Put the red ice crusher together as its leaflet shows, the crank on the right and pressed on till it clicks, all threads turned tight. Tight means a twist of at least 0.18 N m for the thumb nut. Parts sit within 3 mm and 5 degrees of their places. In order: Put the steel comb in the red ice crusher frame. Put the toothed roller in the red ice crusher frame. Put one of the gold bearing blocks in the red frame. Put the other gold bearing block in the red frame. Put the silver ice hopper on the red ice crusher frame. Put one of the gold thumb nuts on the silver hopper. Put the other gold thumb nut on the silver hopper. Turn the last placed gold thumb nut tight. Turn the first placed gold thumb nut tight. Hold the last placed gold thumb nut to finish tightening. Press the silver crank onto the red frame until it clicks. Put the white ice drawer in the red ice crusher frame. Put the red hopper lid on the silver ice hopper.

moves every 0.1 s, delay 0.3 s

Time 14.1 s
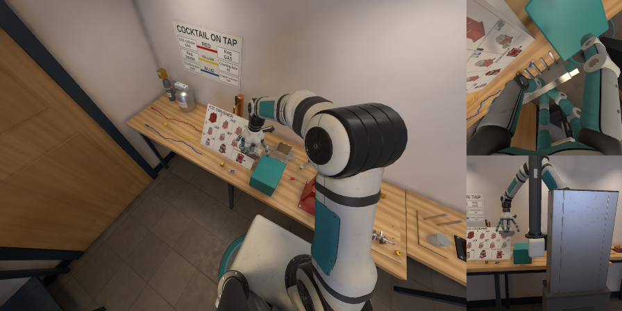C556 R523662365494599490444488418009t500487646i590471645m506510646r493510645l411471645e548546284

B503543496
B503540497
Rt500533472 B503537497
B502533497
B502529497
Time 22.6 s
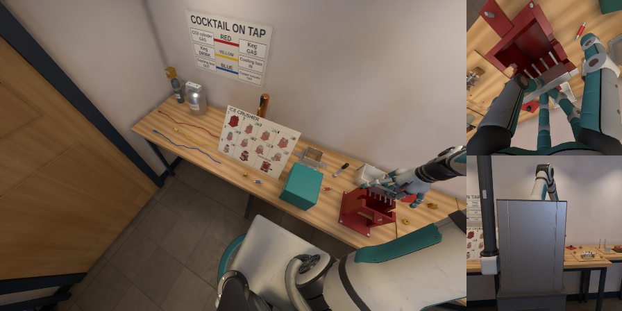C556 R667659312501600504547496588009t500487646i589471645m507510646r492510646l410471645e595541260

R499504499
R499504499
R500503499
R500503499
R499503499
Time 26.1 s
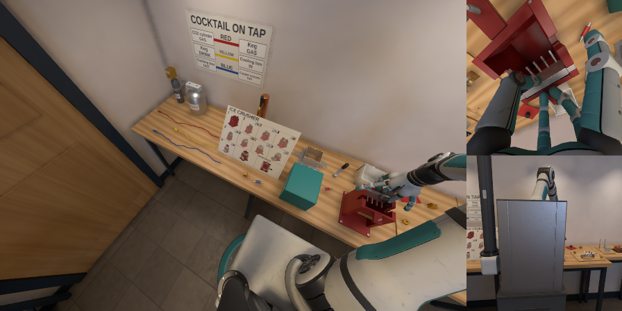C556 R667666312500600504547496588024t500479646i602467638m512516646r488516646l398467638e599543262

R500494500i503499497r499502501l497499497
R499486500
R499472500
R499462499i503499497l497499497
R500464499
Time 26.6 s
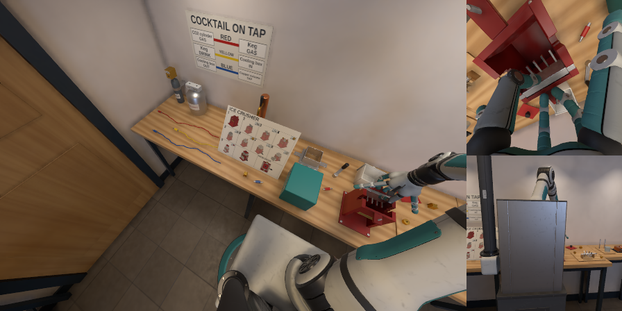C556 R667663312500600504547496588028t500478646i611464631m513518646r487518647l389464631e597542262

R500475499
R500487499
hold
hold
Rt500502500i504499496m502502500r498502500l496499496
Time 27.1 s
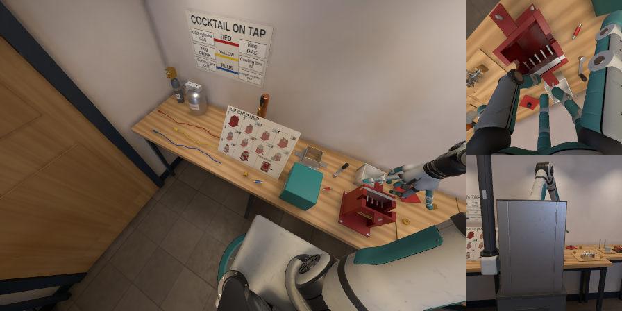C556 R667649312501600505547496588028t500478646i611464631m513518646r487518647l389464631e592538258

Rt500519496i501500498m506509499r494508499l499500499
Rt500527486i493502506m511515504r488516504l507502506
Rt500532474m513518505r487518505
Rt500529470m514518504r487519504
Rt500522474m514519502r486519502
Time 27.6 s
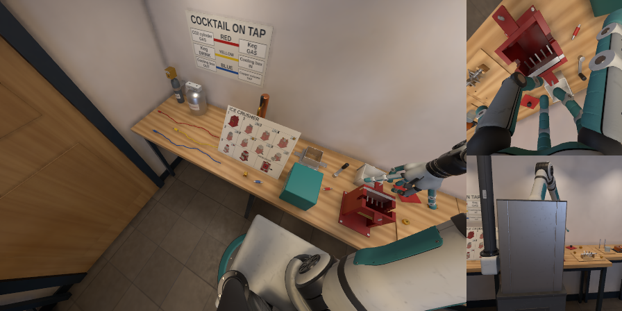C556 R667649312500600504547496588031t500500638i607465634m520528648r479529649l392465634e592538258

Rt500514482i501500499m514519500r486519500l499500499
Rm514519498r486519498
Rm514519496r486519496
Rt500501498m514519494r486519494
Rt500500496i504499497m513519492r486519492l496499497
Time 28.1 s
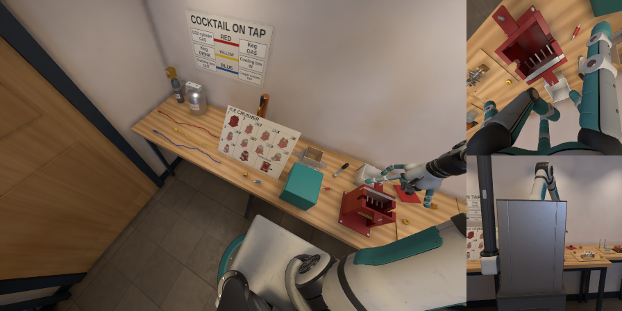C556 R667649312500600504547496588092t500528605i602467639m539554651r461554651l398467639e592538258

Rm513518490r487518490
Rm513518489r487518488
R500499499m512516489r488517487l498499498
R505499495i502499498m509512490r491513489
R511499489t500500502m506508493r495507493l498499498
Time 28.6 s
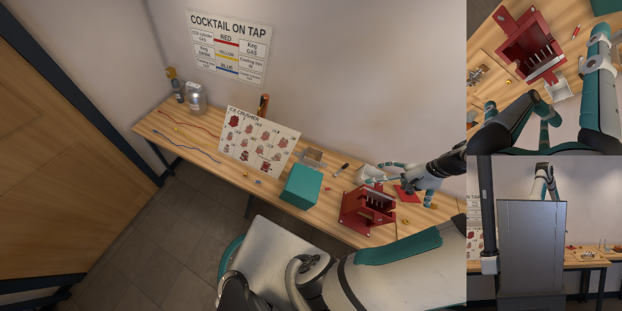C556 R667649312500600504547496588143t500529600i603467638m562585638r438585638l397467638e592538258

R520499480t500500504m503504496l496499497
R528499472501499499500i504499497
R536499464
R541499460502500498500i504499497l497499498
R543500458t500500499i502499498
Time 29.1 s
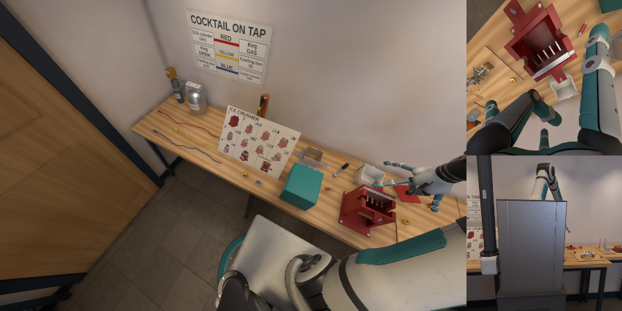C556 R675649304501600505547495588158t500528604i601467639m569595629r432594630l398467639e596540256

R542502458501500498500t500500498l499500499
R540508460501499498500l501500501
R538514462502499498500i504499497l503501502
R536523465l504501502
R533531467501500498500i504499497
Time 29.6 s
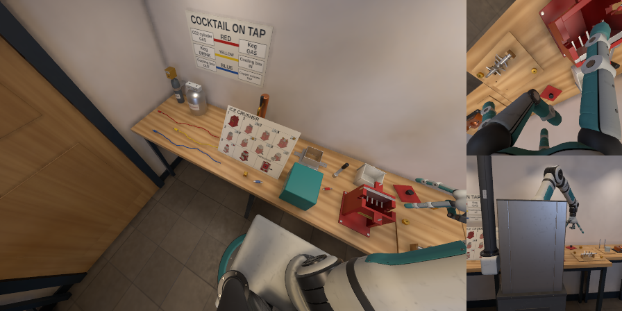C556 R700651281503600508546491589158t500529602i601467639m569595629r432594630l396466637e607545250

R532536468501500498500i502499498l504501502
R531537469502500498500l505501502
R527535472
R522529477501500498500i504499497l502501501
R515520484
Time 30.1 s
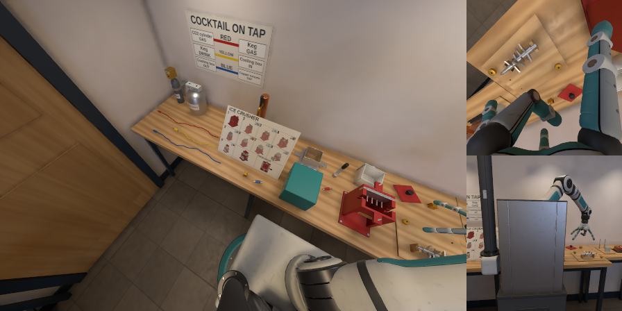C556 R718669264504599511545488588158t500529602i601467639m569595629r432594630l404468641e623559245

R509512489i504499497
R504505495500500499500i502500499
R501501498i501500499
Ri500500499
Ri497500501
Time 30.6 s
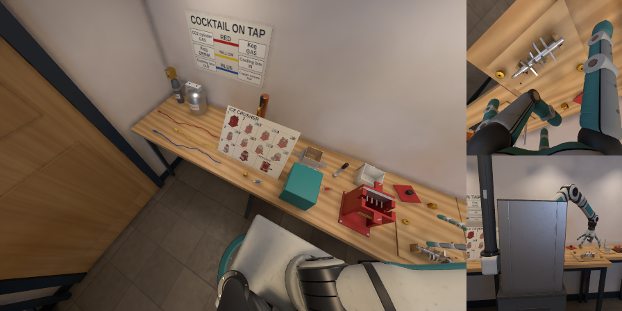C556 R724678258506599512545487588158t500529602i604466637m569595629r432594630l404469641e630568242

Ri494502503
Ri493502504
R498498500
hold
hold
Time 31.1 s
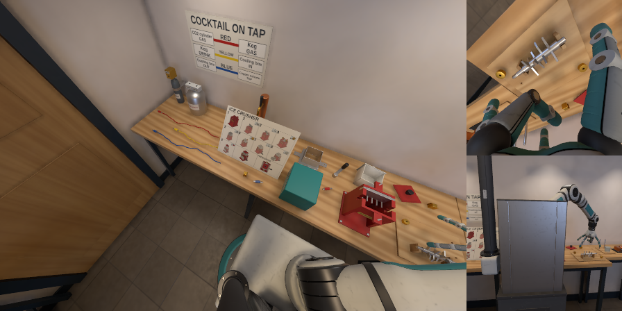C556 R724678258506599512545487588158t500529602i597468640m569595629r432594630l404469641e631568242

hold
R499508500
R499518500
R499529501501499500500
R499533501
R499530500
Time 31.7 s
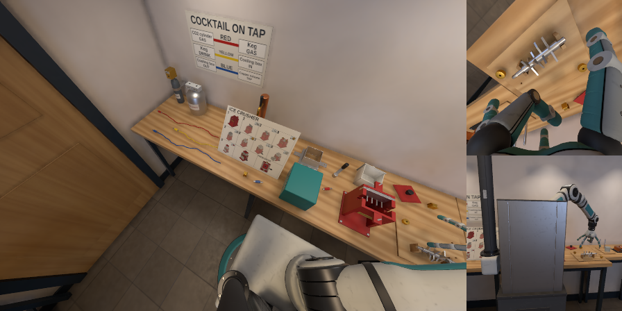C556 R724682258506599512545487588158t500529602i596469641m569595629r432594630l404469641e632570242

R499521499
R499512499
R498507500
R499502500
hold
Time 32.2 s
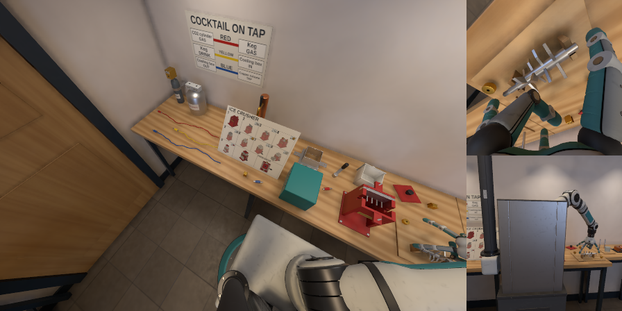C556 R724696258506599513544486589158t500529602i596469641m569595629r432594630l404469641e636577242

hold
hold
Ri489504505l511504505
Ri482506508l518506508
Ri478507508l522507508
Ri498501501l522507506
